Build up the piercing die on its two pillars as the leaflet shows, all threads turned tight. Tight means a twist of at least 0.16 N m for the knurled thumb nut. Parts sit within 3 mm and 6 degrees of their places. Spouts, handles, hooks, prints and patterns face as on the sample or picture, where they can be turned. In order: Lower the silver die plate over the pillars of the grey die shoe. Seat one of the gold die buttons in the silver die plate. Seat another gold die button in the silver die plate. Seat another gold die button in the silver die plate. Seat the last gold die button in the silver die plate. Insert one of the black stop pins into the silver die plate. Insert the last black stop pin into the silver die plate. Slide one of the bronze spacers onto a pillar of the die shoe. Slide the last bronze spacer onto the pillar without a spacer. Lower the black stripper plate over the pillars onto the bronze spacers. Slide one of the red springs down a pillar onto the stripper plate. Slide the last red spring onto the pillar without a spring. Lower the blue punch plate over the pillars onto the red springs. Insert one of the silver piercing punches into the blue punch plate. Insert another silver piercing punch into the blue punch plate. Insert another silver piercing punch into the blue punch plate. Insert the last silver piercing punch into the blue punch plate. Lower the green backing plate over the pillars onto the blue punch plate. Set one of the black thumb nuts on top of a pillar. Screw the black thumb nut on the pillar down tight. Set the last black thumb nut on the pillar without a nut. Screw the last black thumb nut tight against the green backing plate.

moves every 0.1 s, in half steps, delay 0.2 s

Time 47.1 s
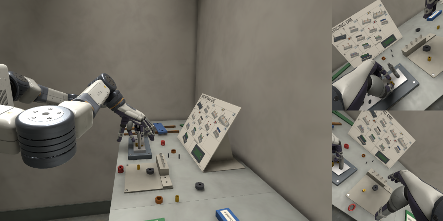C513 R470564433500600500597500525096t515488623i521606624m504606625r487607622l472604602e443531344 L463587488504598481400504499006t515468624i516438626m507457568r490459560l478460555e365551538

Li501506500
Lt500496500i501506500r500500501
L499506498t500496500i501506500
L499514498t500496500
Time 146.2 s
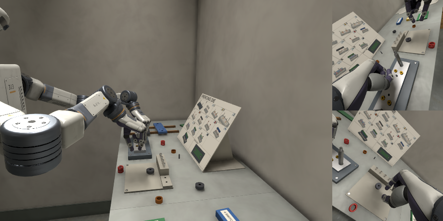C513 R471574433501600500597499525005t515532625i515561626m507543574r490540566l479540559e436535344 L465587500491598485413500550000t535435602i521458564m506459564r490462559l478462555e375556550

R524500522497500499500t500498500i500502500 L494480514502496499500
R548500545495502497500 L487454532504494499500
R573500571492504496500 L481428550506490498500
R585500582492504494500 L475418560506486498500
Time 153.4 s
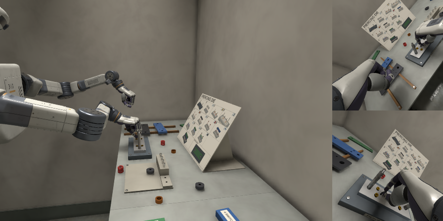C513 R462590507535594507593465512000t515538624i517555625m507545564r490542558l478542552e434548418 L441564563500600500402500518000t535435602i521458564m506459564r490462559l478462555e339538572

R500500500486500509500
R506498506476500518500
R509498514468500523500
R509500514466500524500
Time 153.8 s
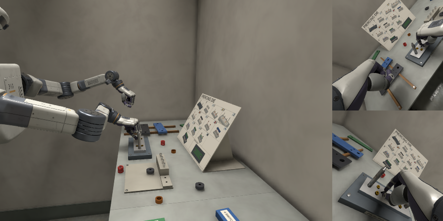C513 R462590507532595502594468514000t516538624i517555625m507545564r490542558l478542552e433547420 L441564563500600500402500518000t535435602i521458564m506459564r490462559l478462555e339538572

R506502511476500516500
R504504505487500511500t500506498i501494498
hold
hold
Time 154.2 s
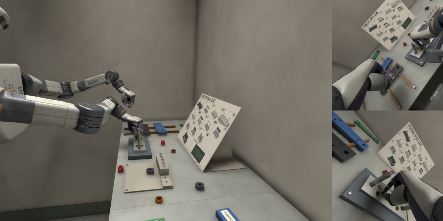C513 R462591508519597484597484518000t516538624i517555625m507545564r490542558l478542552e430543428 L441564563500600500402500518000t535435602i521458564m506459564r490462559l478462555e339538572

hold
hold
R500496500
R500490500e504488501
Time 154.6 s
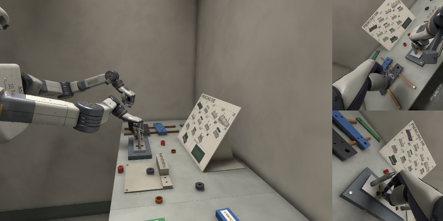C513 R462591508518597483597485518000t516538624i517555625m507545564r490542558l478542552e430543428 L441564563500600500402500518000t535435602i521458564m506459564r490462559l478462555e339538572

R500484500
R500480500
R500468500
R500452500
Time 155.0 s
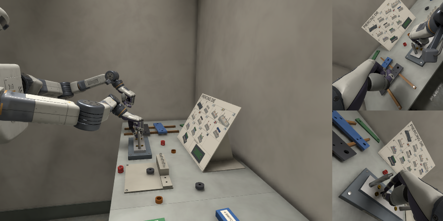C513 R462588508518597483597485518000t516538624i517555625m507545564r490542558l478542552e430541428 L441564563500600500402500518000t535435602i521458564m506459564r490462559l478462555e339538572

R500444500e509462503
R500450500e509462501
R500468500
R500490500502500499500
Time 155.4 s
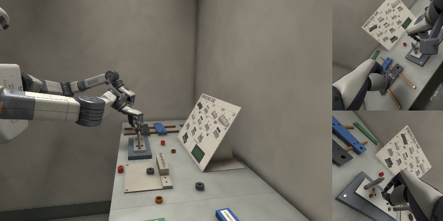C513 R463578508518597483597485518000t516538624i517555625m507545564r490542558l478542552e432535428 L441564563500600500402500518000t535435602i521458564m506459564r490462559l478462555e339538572

R499512498508500493500
R498526494518500486500
R495534491524500482500
R495536491528500483500
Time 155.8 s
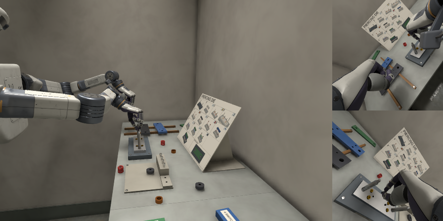C513 R463580508522597488596480517000t516538624i517555625m507545564r490542558l478542552e433537426 L441564563500600500402500518000t535435602i521458564m506459564r490462559l478462555e339538572

R494534494526500483500
R494532494523500486500
R497520497513500489500
hold
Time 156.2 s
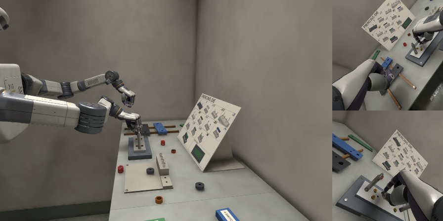C513 R462586507533594504594467513000t516538624i517555625m507545564r490542558l478542552e435543420 L441564563500600500402500518000t535435602i521458564m506459564r490462559l478462555e339538572

hold
hold
R500508500497500505500
R500514500494500508500
R500518500
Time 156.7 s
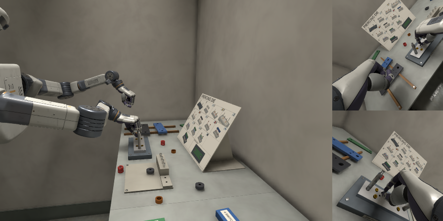C513 R462587507534594506593465512000t516538624i517555625m507545564r490542558l478542552e435545419 L441564563500600500402500518000t535435602i521458564m506459564r490462559l478462555e339538572

R500514500
R499508496
R498502494498500501500e503494501
R500500500488500508500e498486513
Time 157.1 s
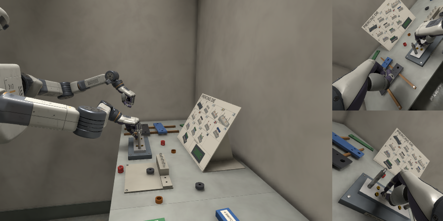C513 R462590507531595504594468513000t516538624i517555625m507545564r490542558l478542552e434546419 L441564563500600500402500518000t535435602i521458564m506459564r490462559l478462555e339538572

R506498506476500516500
R509498514466500524500
R509498514466500524500
R506502511476500518500
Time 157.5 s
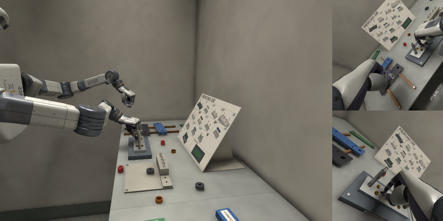C513 R462590507525597494596476516000t516538624i517555625m507545564r490542558l478542552e433542424 L441564562500600500402500518000t535435602i521458564m506459564r490462559l478462555e339538572

R504506505488500508500
hold
R500504500498500501500
Rt500504499i501493498
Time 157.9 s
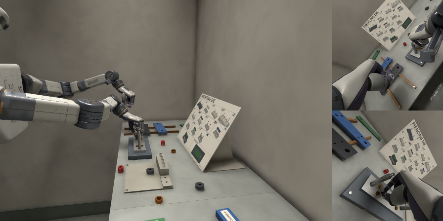C513 R463590508515597480598488518000t516539624i517555625m507545564r490542558l478542552e430540430 L441564563500600500402500518000t535435602i521458564m506459564r490462559l478462555e339538572

hold
hold
Rt500503499i500497499
Rt500501500i500501500
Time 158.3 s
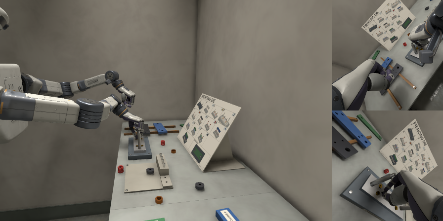C513 R463590508515597480598489518000t515538624i517555625m507545564r490542558l478542552e430540430 L441564563500600500402500518000t535435602i521458564m506459564r490462559l478462555e339538572

Rt501498500i500503500
Rt501496500i500504500
hold
Rt500498500m500500502r500499502l500499501
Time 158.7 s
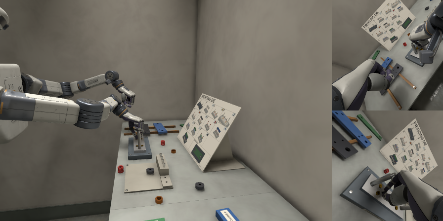C513 R463591508515597480598489518000t515537624i517557625m507545565r490542558l478542552e430541430 L441564563500600500402500518000t535435602i521458564m506459564r490462559l478462555e339538572

Rt499499500i499502500r500500502l500500503
Rt499499500m500498505r501497504l501498505
Rm500499504r501498504l500499503
Rt500499500r500498503
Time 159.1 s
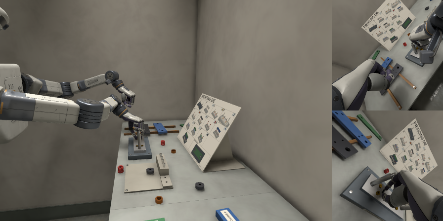C513 R463591508515597480598489518003t515534624i516560625m507545566r490541560l478541554e430541430 L441564563500600500402500518000t535435602i521458564m506459564r490462559l478462555e339538572

Rt500499500m500500502r500500502l500500502
Rm500500502r500501503l501499503
Rm499500502r500501502l501500502
R500496500m499500502l501500501
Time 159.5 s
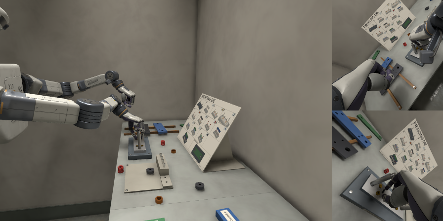C513 R463591508515597480598489518004t515533624i516561625m507543571r491540565l479539559e430541430 L441564563500600500402500518000t535435602i521458564m506459564r490462559l478462555e339538572

R500468500i500501500m500500502r500501501
R502434499503498501500m500500502
R502402493505498503500e526436483
R503390478506498506500e536420467 L501500496500498500500
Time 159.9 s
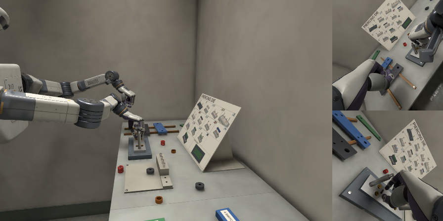C513 R463585508515597481598489518005t515533624i516562625m506543573r491540566l479539559e431538429 L441564563500600500402500518000t535435602i521458564m506459564r490462559l478462555e339538572

R507406443506496506500e550418433 L504500473497486499500
R510436408509496508500e558442395 L509500451496472499500
R514470380509496508500 L513500429495462497500
R517490370507498508500 L515500422495458497500
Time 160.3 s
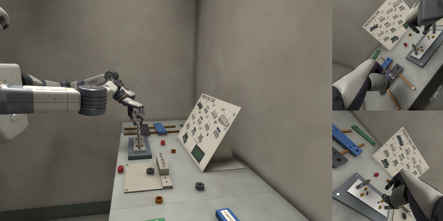C513 R463568500512598485597491520005t515533624i516562625m506543574r491540566l479539559e439524418 L441564559501600498400501510000t535435602i521458564m506459564r490462559l478462555e339538572

R516498369506498506500 L515498424495458497500
R515502371506498506500e521510359 L515500428493458498500
R513502372506496506500e511506358 L514500426493456498500
R514502369507496508500e499506353 L513500424495456497500
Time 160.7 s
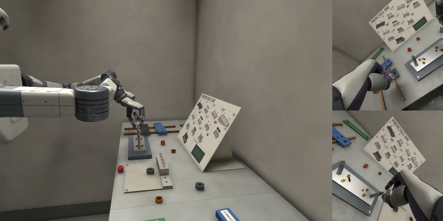C513 R466567473508599492597494522005t515533624i516562625m506543574r491540566l479539559e446526392 L444564543503600495402502479000t535435602i521458564m506459564r490462559l478462555e344541571

R514502369506496506500e487508357 L513504424495456497500
R516502369506498506500 L514508426495456497500
R516510373506498506500 L513516429493456498500
R514518380507498508500 L512522433493456498500
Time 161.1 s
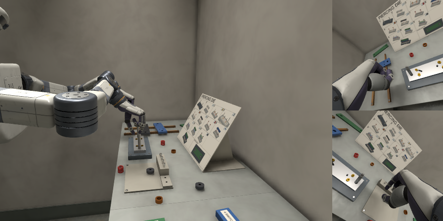C513 R469567452505600495597496524005t515533624i516562625m506543574r491540566l479539559e444527364 L447564530507600493411503455000t535435602i521458564m506459564r490462559l478462555e355545566

R511534410506496506500 L511530437493458498500
R506542446504498505500 L510538440495458497500
R503536478503498503500 L510546446495456497500
R502518493501500502500 L509552451495456497500
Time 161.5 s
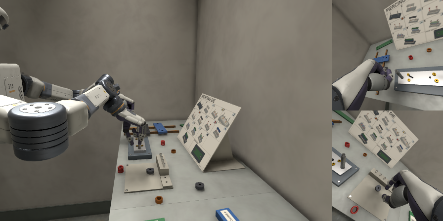C513 R470573433501600500597500525005t515533624i516562625m506543574r491540566l479539559e437530345 L449570517511599492429502430000t535435602i521458564m506459564r490462559l478462555e367551558

L509550455495460497500
L506542460495468497500
L504528473497480499500
hold
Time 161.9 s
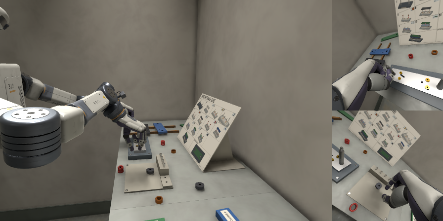C513 R471574433500600500597500525005t515533624i516562625m506543574r491540566l479539559e436531343 L451578509515599491446500416000t535435602i521458564m506459564r490462559l478462555e375558549

L499502498500498500500
L499500503
hold
hold
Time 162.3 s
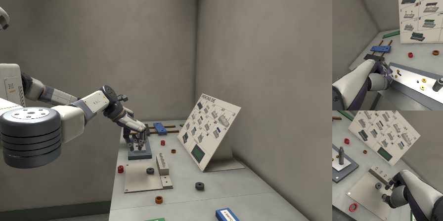C513 R471574433500600500597500525005t515533624i516562625m506543574r491540566l479539559e436531343 L451580508515598491450500414000t535435602i521458564m506459564r490462559l478462555e376559547

L497482518501514502500
R499498504t500504499i500495499m500500499r499500499l500500499 L496462533503528503500e476466542
R497488528t500499500i499500500m500500501r499500500l500499500 L493446549505540503500
R493478557497502499500t500503499i500497499m500500499r500500499 L491448549505542503500
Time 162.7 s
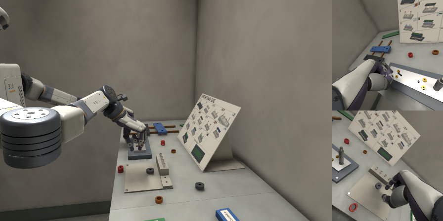C513 R471574433500600500597500525004t515533624i516561625m506543574r490541566l479539559e436531343 L451577511514599491443500418000t535435602i521458564m506459564r490462559l478462555e374557550

R490472587497502497500t500498501i500501501m500500501r500500501 L490454554505544503500
R488470605494504496500t500499501 L491460557505544503500
R487474616 L489468563507544502500
R486478620494504496500 L487474565505542503500
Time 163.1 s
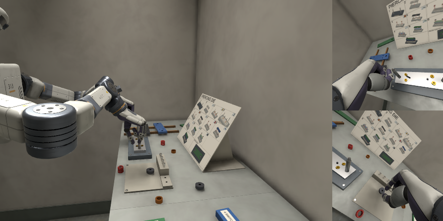C513 R469570447501600498597499524004t515533624i516560626m506543574r490540566l479539560e442530358 L449568520509599492423502437000t535435602i521458564m506459564r490462559l478462555e365549560

R486488620e518486629 L487482569505542503500
R486496620494504496500 L487488571505542503500
R488500619 L486496574507544502500
R486506620494504496500 L487498576505544503500
